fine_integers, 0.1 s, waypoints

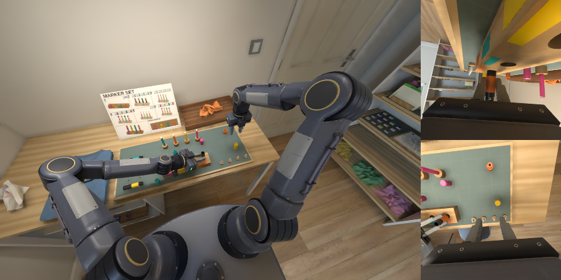R 476 -284 201, 0 0 -100, 1 -100 0, 40. L 443 -88 85, 26 -83 -49, 95 30 0, 21. Base. Camera 45 -21 757, 59 -17 -79, -28 -96 0
47632,-28437,20078,31406,119,35,3954,44283,-8788,8532,12853,17603,-7488,2072,0,0,0

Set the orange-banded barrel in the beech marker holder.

47686,-28421,20028,31416,-22,-1,3954,44264,-8787,8565,12853,17602,-7463,3973,-10,5,-2
